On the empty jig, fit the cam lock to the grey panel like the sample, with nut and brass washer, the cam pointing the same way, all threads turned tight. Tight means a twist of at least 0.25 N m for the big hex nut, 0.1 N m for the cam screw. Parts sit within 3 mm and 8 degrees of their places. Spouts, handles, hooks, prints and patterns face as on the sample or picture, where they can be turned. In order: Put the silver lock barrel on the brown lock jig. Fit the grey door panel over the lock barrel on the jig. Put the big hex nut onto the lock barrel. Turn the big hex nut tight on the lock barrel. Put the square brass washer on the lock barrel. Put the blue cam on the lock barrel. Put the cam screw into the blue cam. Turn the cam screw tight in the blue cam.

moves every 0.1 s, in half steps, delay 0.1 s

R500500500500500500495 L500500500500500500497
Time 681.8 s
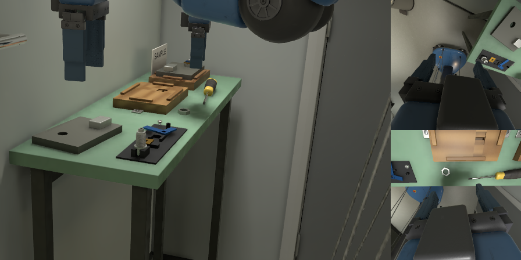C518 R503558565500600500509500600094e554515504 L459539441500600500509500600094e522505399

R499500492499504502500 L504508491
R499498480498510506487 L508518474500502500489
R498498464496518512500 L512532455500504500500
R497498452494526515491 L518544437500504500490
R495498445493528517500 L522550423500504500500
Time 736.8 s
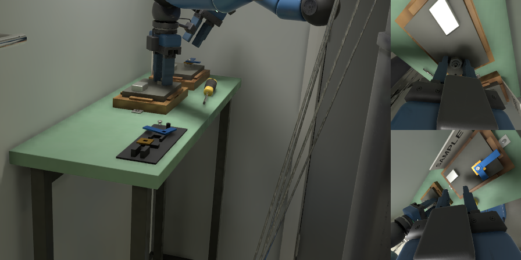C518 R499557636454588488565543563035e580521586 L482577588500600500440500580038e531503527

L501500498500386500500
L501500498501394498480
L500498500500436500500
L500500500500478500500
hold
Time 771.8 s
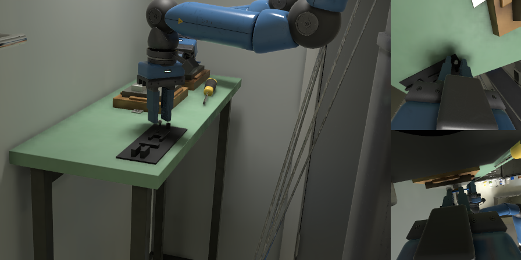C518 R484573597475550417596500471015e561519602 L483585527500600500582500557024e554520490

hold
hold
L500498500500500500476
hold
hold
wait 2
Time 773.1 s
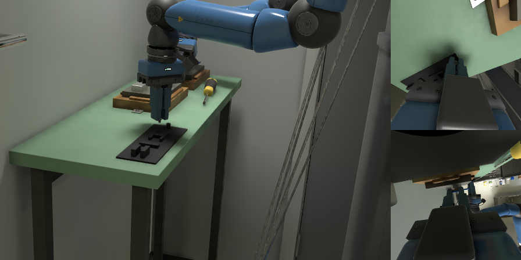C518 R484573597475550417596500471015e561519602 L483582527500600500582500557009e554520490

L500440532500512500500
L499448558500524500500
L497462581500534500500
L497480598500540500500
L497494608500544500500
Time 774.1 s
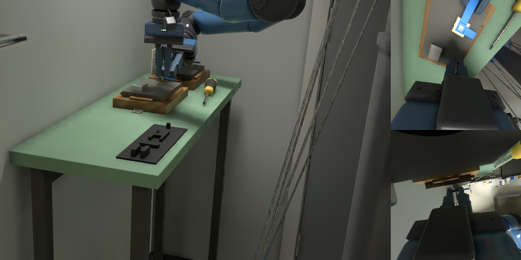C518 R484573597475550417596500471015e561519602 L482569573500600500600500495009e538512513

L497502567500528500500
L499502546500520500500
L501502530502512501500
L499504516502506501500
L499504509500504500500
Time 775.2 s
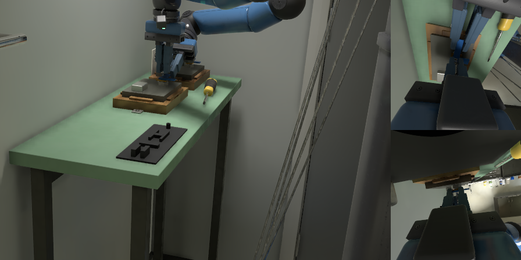C518 R484573597475550417596500471015e561519602 L482570588500600500596500474009e532504526

L500510500
hold
L500502500
hold
hold
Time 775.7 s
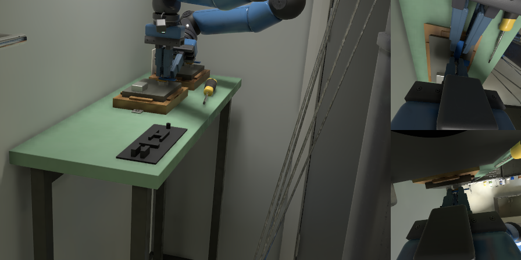C518 R484573597475550417596500471015e561519602 L482572588500600500596500474009e531503526

L500500500500544500500
L500500500500586500500
L500500500502598501500
L500500500502600501500
L500500500500602500500
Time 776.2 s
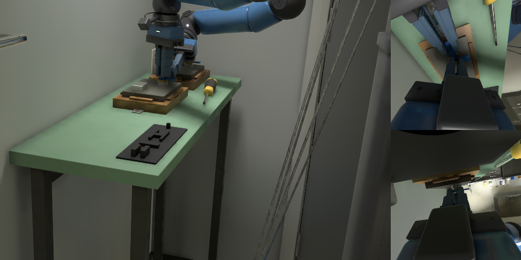C518 R484573597475550417596500471015e561519602 L482572588500600500564500423009e532504526

L500500500500600500500
L500500500500600500500
L499500502500600500500
L499500502500602500500
L499500502500594500510
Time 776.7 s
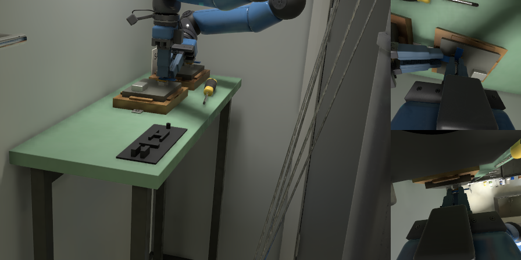C518 R484573597475550417596500471015e561519602 L482572588500600500473500404009e532504526

L499500502502558501509
hold
L499500502500502500500
hold
hold
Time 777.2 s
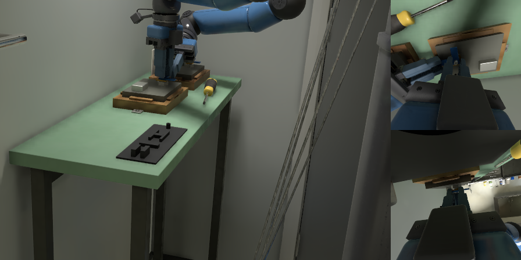C518 R484573597475550417596500471015e561519602 L482572588500600500441500419018e532504526

L501500498500492500500
L501500498500450500500
L501500498500406500500
L500500500500388500500
L500500500500384500500
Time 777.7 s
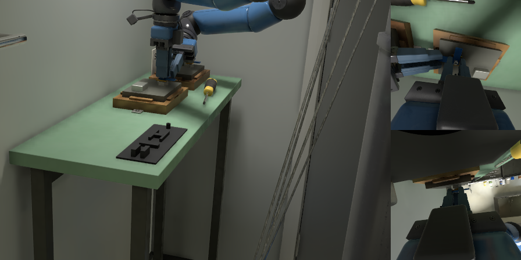C518 R484573597475550417596500471015e561519602 L482573588500600500485500401018e532504526

L500498500500384500500
L500500500500384500500
L500500500500384500500
L500498500500384500500
L500498500500384500500
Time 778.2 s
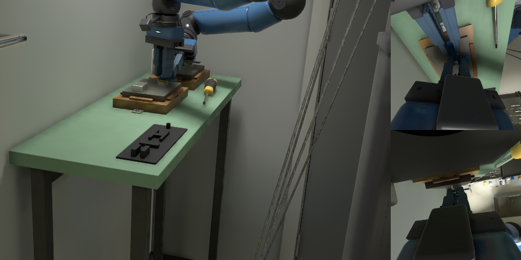C518 R484573597475550417596500471015e561519602 L482573588500600500582500443018e531504526

L500500500500384500500
L501500498500384500500
L501500498500384500500
L500500500500384500500
L502498501500384500500
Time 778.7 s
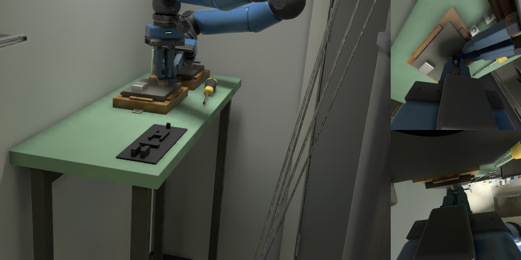C518 R484573597475550417596500471015e561519602 L482573588500600500587500549018e532504526

L502498501500384500500
L500500500500384500500
L500500500500384500500
L501500498502384501500
L501500498502384501500
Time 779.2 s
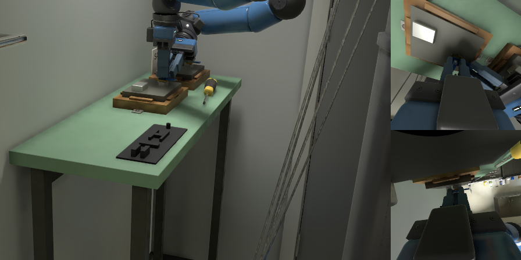C518 R484573597475550417596500471015e561519602 L482572588500600500495500600018e531503527

L500500500500392500482
L499498502501434498500
L500498500500478500500
L500500500500496500500
L500500500500508500500
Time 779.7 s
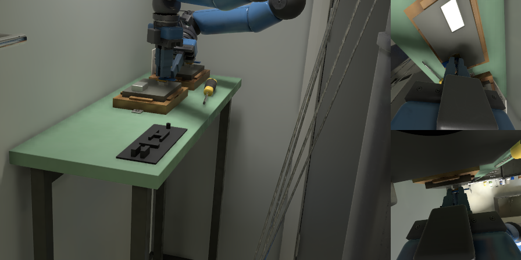C518 R484573597475550417596500471015e561519602 L482572588500600500437500577009e532504526

L500500500500550500500
L500500500500594500500
L500500500500612500500
L500500500500616500500
L500500500500616500500
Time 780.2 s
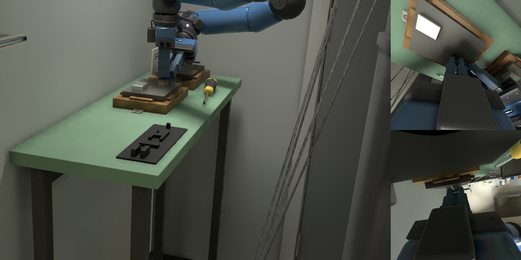C518 R484573597475550417596500471015e561519602 L482572588500600500502500600009e531503526

L500500500500616500500
L500500500500616500500
L500500500500616500500
L500500500500616500500
L500500500500616500500
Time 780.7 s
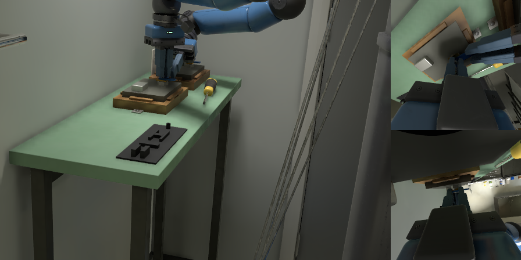C518 R484573597475550417596500471015e561519602 L482573588500600500591500542009e531504526

L500500500500616500500
L502500501500616500500
L502500501500616500500
L502500501500616500500
L502500501500616500500
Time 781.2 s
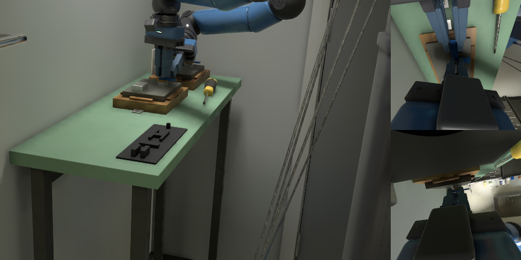C518 R484573597475550417596500471015e561519602 L482573588500600500578500437009e531504526

L502500501500616500500
L502500501500616500500
L502500501500616500500
L502500501500616500500
L502500501500608500510
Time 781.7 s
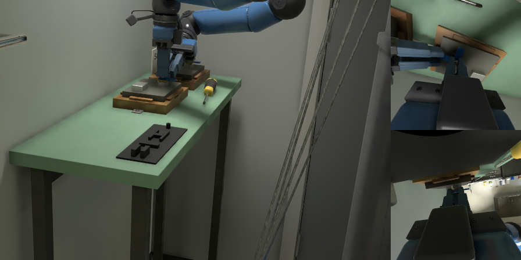C518 R484573597475550417596500471015e561519602 L482573588500600500478500402009e531503526

L503500500500566500509
L503500500500522500500
L500500500500504500500
L500500500500492500500
L500498500500450500500
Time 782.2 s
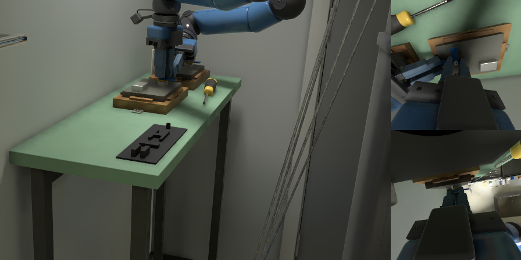C518 R484573597475550417596500471015e561519602 L482573588500600500441500419018e532504526

L500500500500406500500
L500500500500388500500
L500500500500384500500
L500500500500384500500
L501498498500384500500
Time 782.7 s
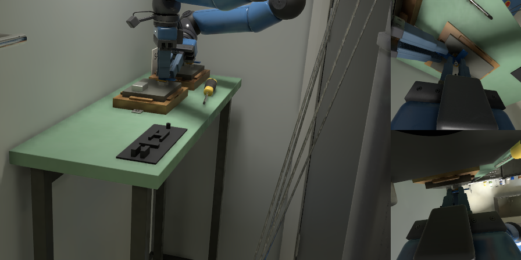C518 R484573597475550417596500471015e561519602 L482573588500600500529500404018e531503526

L501498498500384500500
L500500500500384500500
L500500500500384500500
L500500500500384500500
L500500500500384500500
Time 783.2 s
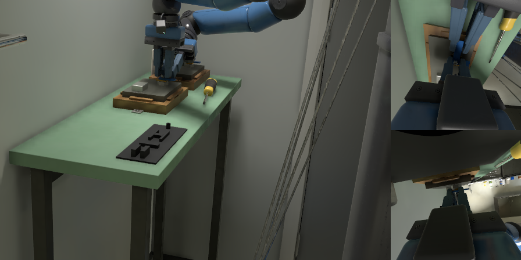C518 R484573597475550417596500471015e561519602 L482573588500600500599500484018e532504526

L500498500500384500500
L500498500500384500500
L500500500500384500500
L500500500500384500500
L501500498500384500500
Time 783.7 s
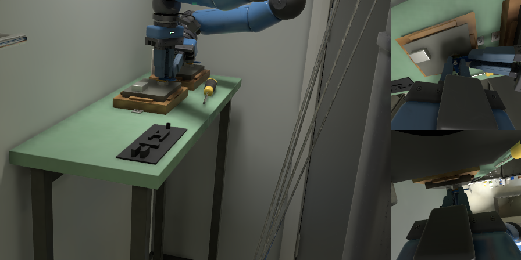C518 R484573597475550417596500471015e561519602 L482573588500600500558500581018e531503526

L501500498500384500500
L500500500500384500500
L500498500500384500500
L500498500502392501482
L500500500502432501500
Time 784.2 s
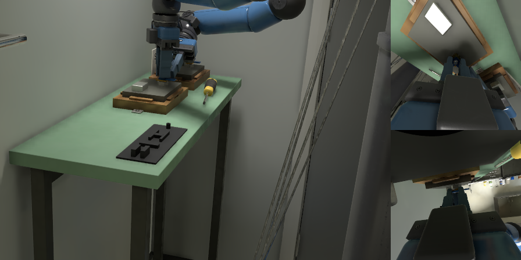C518 R484573597475550417596500471015e561519602 L482573588500600500453500588018e531503527

hold
hold
hold
L500498500500500500500
hold
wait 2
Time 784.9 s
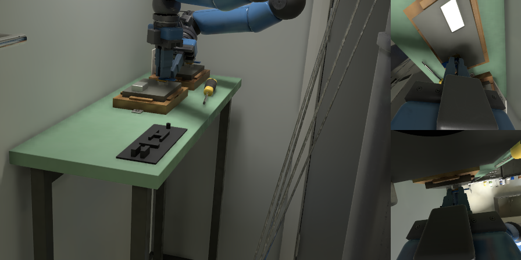C518 R484573597475550417596500471015e561519602 L482573588500600500437500578009e532504526

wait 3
L500498500500550500500
L500498500500600500500
L500498500500614500500
L500498500500614500500
L500498500500616500500
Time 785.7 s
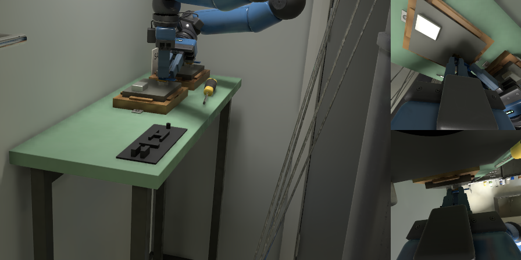C518 R484573597475550417596500471015e561519602 L482573588500600500502500600009e532504526

L500498500500616500500
L500498500500616500500
L500498500500616500500
L500498500499616502500
L500498500499616502500
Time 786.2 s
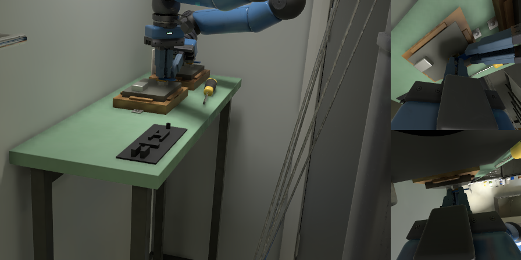C518 R484573597475550417596500471015e561519602 L482573588500600500591500542009e531504526

L500498500500616500500
L500498500500616500500
L500498500500616500500
L502498501500616500500
L502498501502616501500
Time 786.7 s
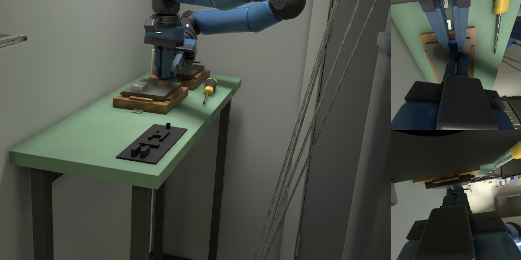C518 R484573597475550417596500471015e561519602 L482573588501600500578499437009e531503526

L502498501502616501500
L500498500500616500500
L500498500500616500500
L500498500502616501500
L500498500502608501510
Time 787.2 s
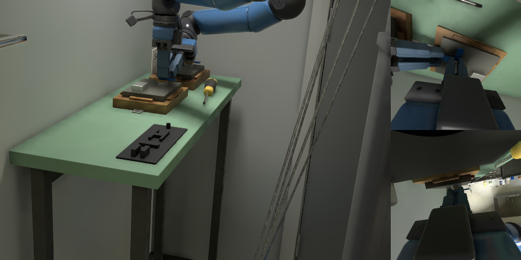C518 R484573597475550417596500471015e561519602 L482573588500600500478500402009e531503526

L500498500500566500508
L500498500500522500500
hold
L503500500500492500500
L503500500500450500500
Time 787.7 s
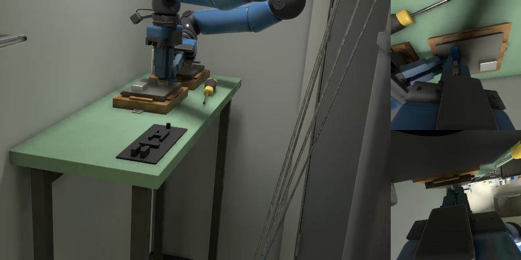C518 R484573597475550417596500471015e561519602 L482573588500600500442500419017e531503526

L501500498500406500500
L500500500500388500500
L500498500500384500500
L500498500500384500500
L501500498500384500500
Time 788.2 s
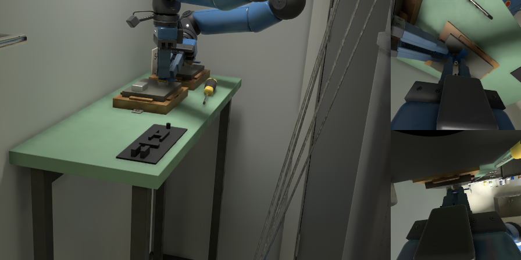C518 R484573597475550417596500471015e561519602 L482573588500600500529500404017e532504526

L500500500500384500500
L500500500500384500500
L500498500500384500500
L501500498500384500500
L500500500500384500500
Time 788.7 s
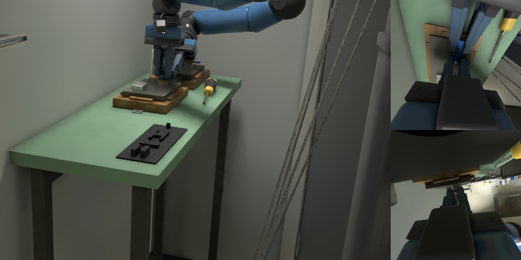C518 R484573597475550417596500471015e561519602 L482573588500600500599500484017e532504526

L500500500500384500500
L500498500500384500500
L501500498500384500500
L500500500500384500500
L500500500500384500500
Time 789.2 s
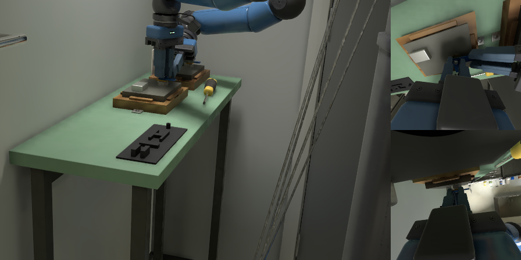C518 R484573597475550417596500471015e561519602 L482573588500600500558500582017e531503526

L500498500502384501500
L500498500502384501500
L500500500500384500500
L500500500501392498483
L503498500500434500500
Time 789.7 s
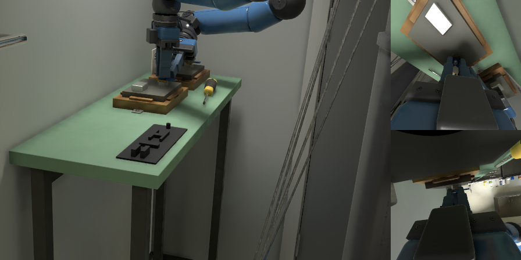C518 R484573597475550417596500471015e561519602 L482573588500600500453500588017e531503526

L501498498500478500500
L500500500
L500500500500508500500
L500500500500550500500
L500500500500594500500
